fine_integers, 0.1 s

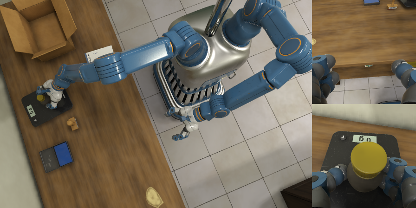R -28 -848 821, 11 -78 -61, -99 -14 0, 42, tips 0 -33 115, 16 32 117, -15 32 117. L 326 -335 922, -3 -82 -57, -100 3 0, 80, tips 0 52 116, 15 -50 117, -15 -50 117. Camera 381 -444 1955, -16 7 -98, 38 93 0
-2796,-84780,82122,18092,-15752,8821,4213,0,-3269,11539,1552,3192,11721,-1537,3216,11709,32622,-33544,92207,16097,-16641,8371,7956,0,5186,11614,1524,-5025,11724,-1537,-5035,11719

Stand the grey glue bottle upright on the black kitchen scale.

-2773,-84788,81832,18099,-15735,8821,2714,0,-2621,11344,1560,2509,11535,-1509,2653,11537,32629,-33530,92206,16097,-16639,8371,8032,0,5246,11606,1522,-5055,11724,-1538,-5066,11718
